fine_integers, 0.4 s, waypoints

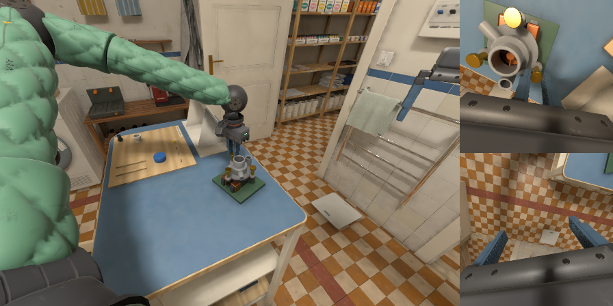R 598 -188 1215, 0 0 -100, 24 97 0, 110. L 649 273 965, 1 0 -100, 32 95 0, 20. Base. Head 26 36. Camera 140 39 1372, 73 35 -59, 44 -90 0
59779,-18844,121459,-3833,-31149,49,11000,64933,27331,96512,5004,30956,55,2017,0,0,0,4514,6206

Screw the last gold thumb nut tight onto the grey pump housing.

59783,-18827,121470,-3833,-31153,62,11000,64961,27337,96357,18104,25618,3,1200,-3,1,1,4521,6206
